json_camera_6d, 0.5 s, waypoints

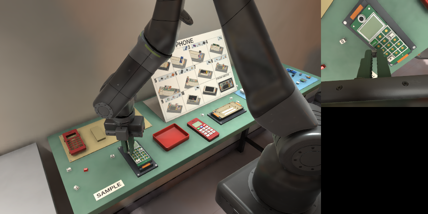R -102 134 731, 4 81 58, 99 4 -12, 8. Base. Camera 594, -4 -81 -58
{"arm": {"position": [-0.102, 0.134, 0.731], "rotation": [0.120, -0.584, 0.803, 0.992, 0.040, -0.120], "gripper": 0.008}, "base": [0.000, 0.000, 0.000]}

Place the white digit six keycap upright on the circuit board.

{"arm": {"position": [-0.063, 0.132, 0.743], "rotation": [0.826, -0.354, 0.439, 0.563, 0.466, -0.683], "gripper": 0.007}, "base": [0.000, 0.000, 0.000]}
